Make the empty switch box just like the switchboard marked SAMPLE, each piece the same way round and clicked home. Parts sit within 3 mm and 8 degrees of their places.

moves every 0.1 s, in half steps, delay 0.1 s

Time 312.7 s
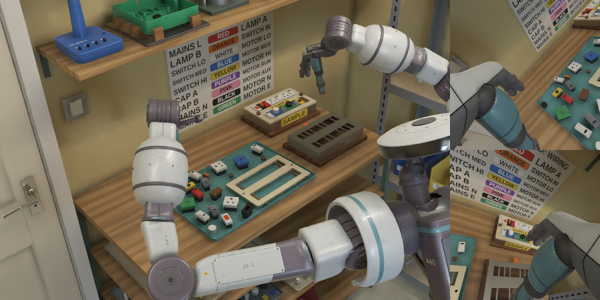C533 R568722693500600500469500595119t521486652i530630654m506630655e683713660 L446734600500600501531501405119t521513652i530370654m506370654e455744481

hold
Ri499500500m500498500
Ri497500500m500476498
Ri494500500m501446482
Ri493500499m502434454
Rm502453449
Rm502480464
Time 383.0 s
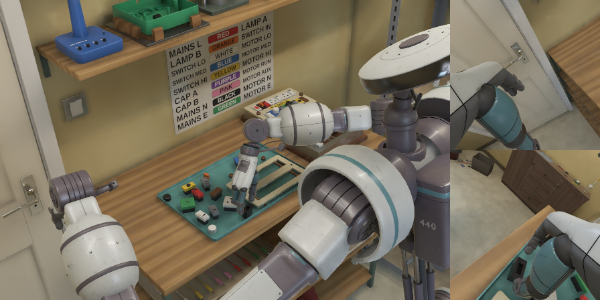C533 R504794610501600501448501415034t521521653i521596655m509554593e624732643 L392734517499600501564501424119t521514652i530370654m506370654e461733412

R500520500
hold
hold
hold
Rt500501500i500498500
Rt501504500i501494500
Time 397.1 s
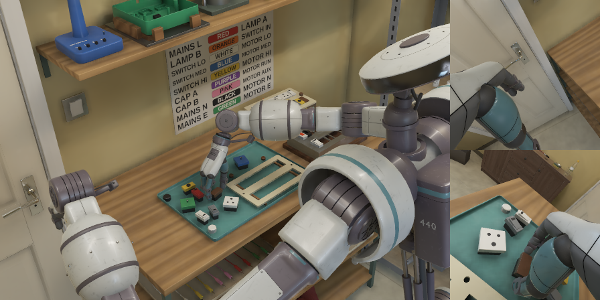C533 R477797636500600500437500422029t522524654i522592655m508554593e599731638 L392734517499600501564501424119t521514652i530370654m506370654e461733412

Rt499504500i500495500
Rt500504500
Rt500503499i500495499
Rt501509498i501490498m500500497
Rt501515496i502484496m500499496
Rt501517496i502484496m500500496
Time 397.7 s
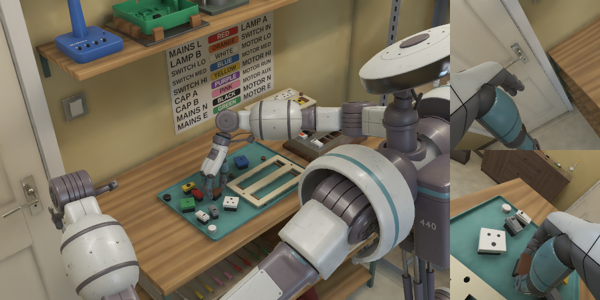C533 R477797636500600500437500422024t521526653i522588655m508554591e599731638 L392734517499600501564501424119t521514652i530370654m506370654e461733412

Rt501517496i502483496m501500496
Rm501500496
Rt502517497m500500496
Rm500500496
hold
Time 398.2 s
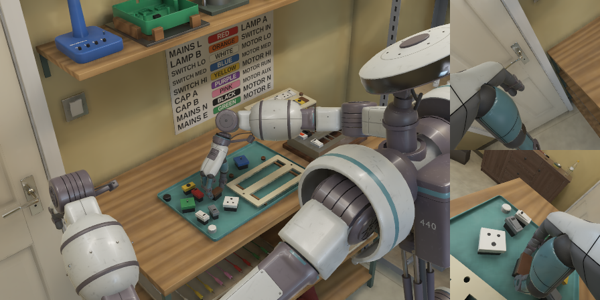C533 R477797636500600500437500422023t521527653i522587655m509554584e599731638 L392734517499600501564501424119t521514652i530370654m506370654e461733412

R500486500m500500496
R500466500
R508440506501502501500
R524424516500508500500m500502498
R550424533500518500500e567466536
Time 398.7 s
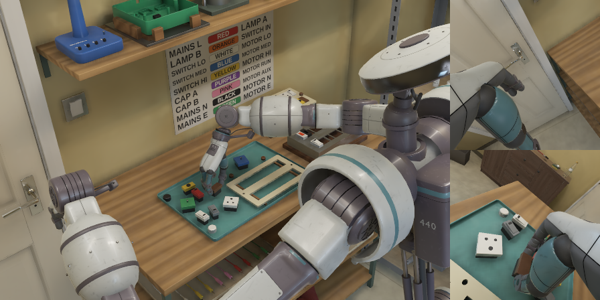C533 R478789637500600500436500423023t521527653i522587655m509554580e602727641 L391734517500600501564501424119t521514652i530370654m506370654e461733412

R575436551500528500500e598468537
R597456565500536500500e621476532
R605468571497538500500e628482522
R607480570497540500500e627482515
R604486570500540500500e624482510
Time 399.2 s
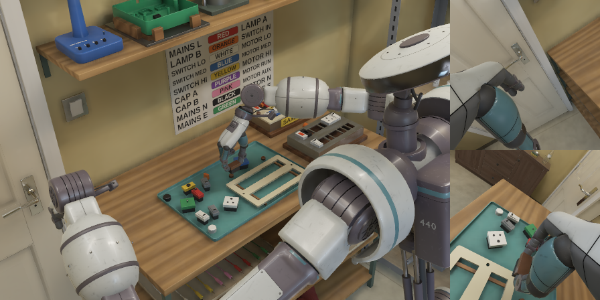C533 R502775653500600500415500447024t521527653i522587655m509556579e632721648 L392734518500600501564501424119t521514652i530370654m506370654e461734412

R604488573500540500500e622478504
R605492571500540500500e618478497
R607492573500540500500e614474489
R607492573500538500500e608472486
R607496573500540500500e604472482
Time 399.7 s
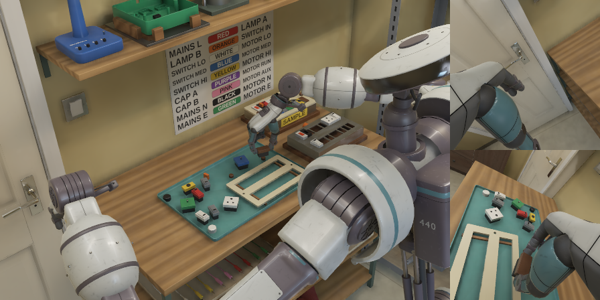C533 R527773669500600501403500476024t521527653i522587655m509556579e661714647 L392734517499600501564501424119t521514652i530370654m506370654e461733412

R605498571500540500500e598472479
R605496571500540500500e593468476
R605498571500540500500e586466474
R607502570500540500500e582466473
R608500571500540500500
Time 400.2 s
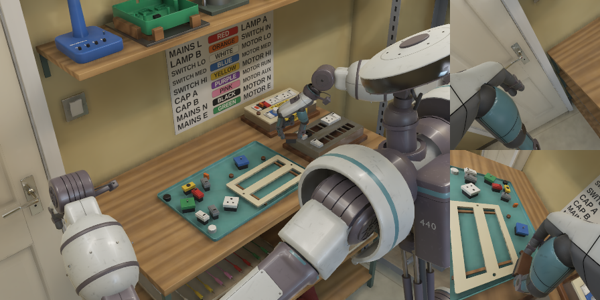C533 R554772687500600500401500512024t521527653i522587655m509556579e684706641 L392734517500600501564501424119t521514652i530370654m506370654e461733412

R607502573500540500500
R604500573500540500500
R605502571501540499500
R607504570501540499500
R605506571503540500500
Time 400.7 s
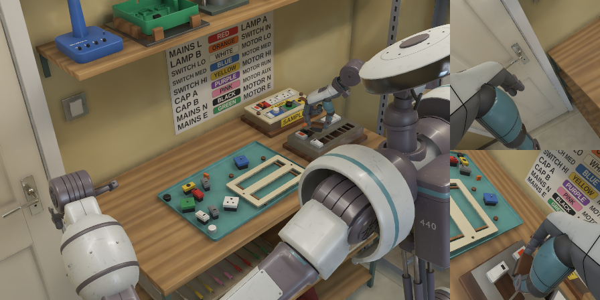C533 R584772707500600500413500549024t521527653i522587655m509556579e700699633 L392734517500600501564501424119t521514652i530370654m506370654e461733412

R605506571501540501500
R600508568500538500500
R590512561501534499500
R572518548501528499500
R555524536501520499500e509490495
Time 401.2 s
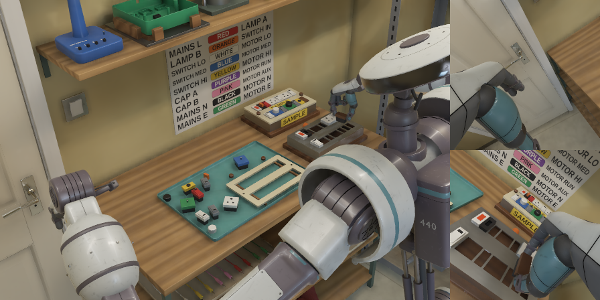C533 R606774722500600500431499572024t521527653i522587655m509556579e707694629 L392734517499600501564501424119t521514652i530370654m506370654e461733412

R535526525501514499500
R515526513
R506524503
hold
hold
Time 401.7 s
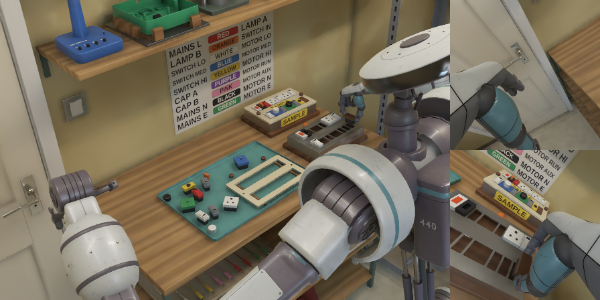C533 R613780726500600501437499577024t521527653i522587655m509556579e707695629 L392734518500600501564501424119t521514652i530370654m506370654e461733412

hold
hold
R499500499501502499500
R499502496503502497500
R497506494503502494500
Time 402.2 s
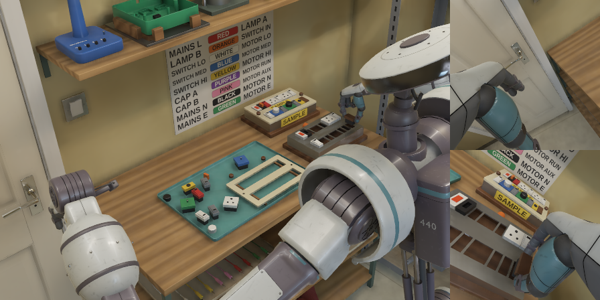C533 R613780726501600502437499578024t521527653i522587655m509556579e707694629 L392734517499600501564501424119t521514652i530370654m506370654e461733412

R499508496
R499510499
R500512500
R500512500
R500512500
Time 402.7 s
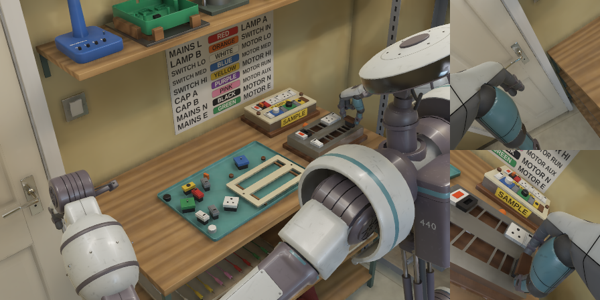C533 R612783725503600503438500578024t521527653i522587655m509556579e707695629 L392734517499600501564501424119t521514652i530370654m506370654e461733412

R500512500
R500514500
R500518500
R500502500
hold
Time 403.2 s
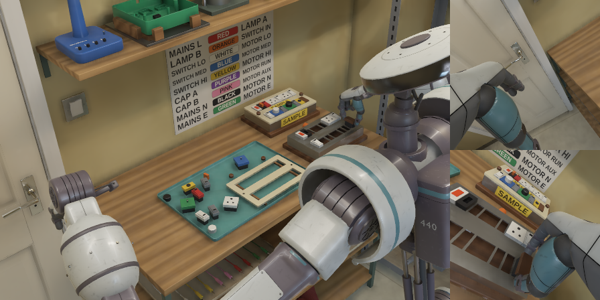C533 R613783726503600503438499578024t521527653i522587654m509556579e707696629 L392734517500600501564501424119t521514652i530370654m506370654e461733412

hold
R500502500
hold
hold
hold
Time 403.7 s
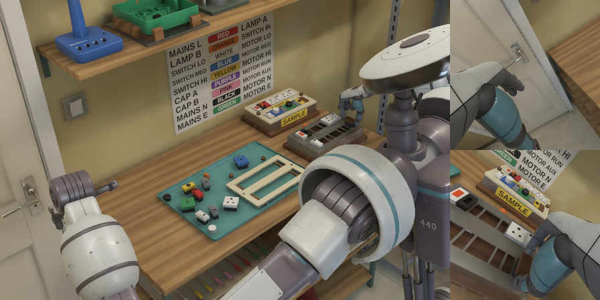C533 R612783726503600503438500578024t521526653i522587654m509556579e707696629 L392734517499600501564501424119t521514652i530370654m506370654e461733412

hold
R500504500
R500508500
R500514500
R500518500
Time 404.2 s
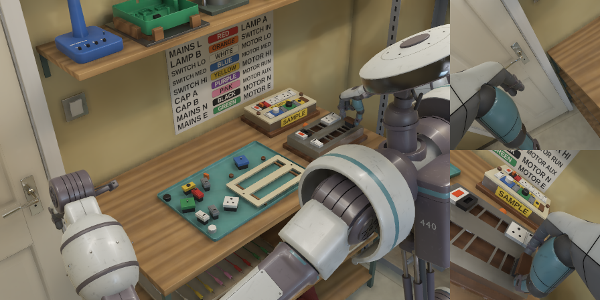C533 R613783726503600503438499578024t521526653i522587654m509556579e707696629 L392734517499600501564501424119t521514652i530370654m506370654e461733412

R499522499
R499500501
R499494501
R499488501
hold
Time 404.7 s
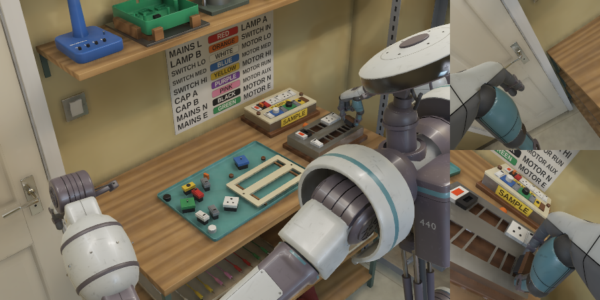C533 R612783726503600503438500578022t521528653i523585654m509556579e706696629 L392734518499600501564501424119t521514652i530370654m506370654e461733412

hold
hold
hold
hold
R500502500
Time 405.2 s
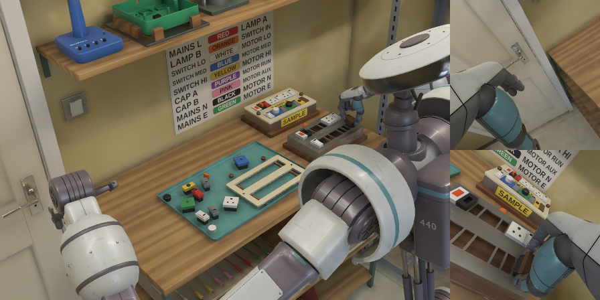C533 R613784726503600503438500578022t521527653i523585654m509556579e707696629 L392734518499600501564501424119t521514652i530370654m506370654e461733412

R501506499
R501510499
R500512500
R500512500
R500512500
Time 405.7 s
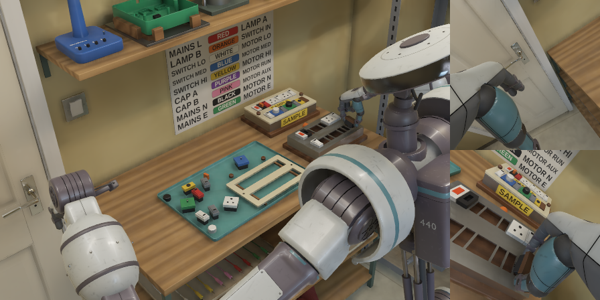C533 R613785726503600503438500578022t521528653i523585654m509556579e706696629 L392734517499600501564501424119t521514652i530370654m506370654e461733412

R500516500
hold
R500500500t503517497
hold
hold
